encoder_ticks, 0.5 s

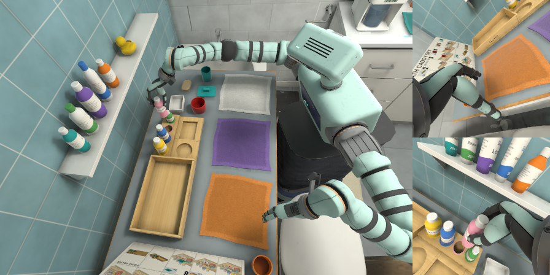R joints 105 44 -43 62 87 -94 88, 761 -129 1003, 11 38 -92, 96 -28 0, 31, tips 14 14 105, 18 57 105, 4 57 105. L joints -11 86 61 133 119 -102 70, 415 378 942, 0 0 -100, -100 0 0, 81, tips 13 10 103, 18 -89 104, 3 -89 105. Torso joints 99. Base. Camera 588 478 1693, 1 -50 -86, -98 18 -11
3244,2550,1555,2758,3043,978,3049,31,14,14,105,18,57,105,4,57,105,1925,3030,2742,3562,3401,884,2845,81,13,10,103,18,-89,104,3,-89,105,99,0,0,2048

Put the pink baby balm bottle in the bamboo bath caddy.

3198,2535,1512,2790,2992,1053,3068,16,15,30,102,18,48,103,4,50,103,1925,3031,2747,3561,3406,881,2847,81,13,10,103,18,-89,104,3,-89,105,98,0,0,2048
